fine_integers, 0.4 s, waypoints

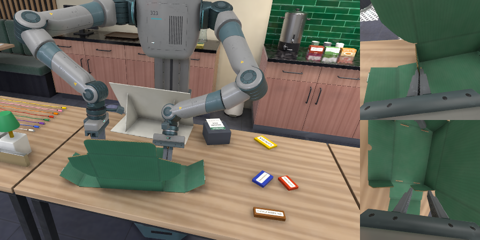R 600 -184 120, 14 0 -99, 99 7 14, 50. L 568 66 33, 60 -1 -80, 0 -100 1, 2. Base. Camera 1335 181 724, -87 -7 -48, -11 99 4
59968,-18373,12000,20704,22202,1542,4998,56776,6555,3312,29716,86,9820,228,0,0,0

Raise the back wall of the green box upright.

59451,-18593,9981,20707,22204,1532,4998,56734,6630,2739,29844,72,9526,0,4,15,2
